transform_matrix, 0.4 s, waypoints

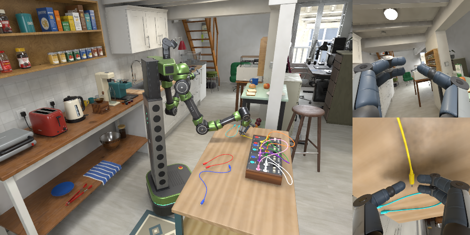R 569 -359 27, -2 14 -99, -90 -42 -4, 22, tips 0 -20 130, 12 19 130, -12 19 130. L 497 473 450, 69 52 51, 69 -69 -22, 21, tips 0 20 130, 12 -18 131, -12 -18 131. Base. Camera -446 -1693 877, 28 88 -39, 95 -32 -5
right matrix: 0.426 -0.905 -0.022 0.569 -0.894 -0.425 0.141 -0.359 -0.137 -0.040 -0.990 0.027; gripper: 0.022; thumb: 0.000 -0.020 0.130; index: 0.012 0.019 0.130; middle: -0.012 0.019 0.130
left matrix: -0.238 0.685 0.688 0.497 -0.498 -0.694 0.519 0.473 0.834 -0.219 0.506 0.450; gripper: 0.021; thumb: 0.000 0.020 0.130; index: 0.012 -0.018 0.131; middle: -0.012 -0.018 0.131
base: 0.000 0.000 0.000

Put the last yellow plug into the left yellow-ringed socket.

right matrix: 0.356 -0.934 -0.009 0.568 -0.924 -0.354 0.146 -0.355 -0.140 -0.044 -0.989 -0.006; middle: -0.012 0.019 0.131
left matrix: -0.239 0.686 0.687 0.497 -0.499 -0.694 0.519 0.474 0.833 -0.219 0.508 0.450; middle: -0.012 -0.019 0.131
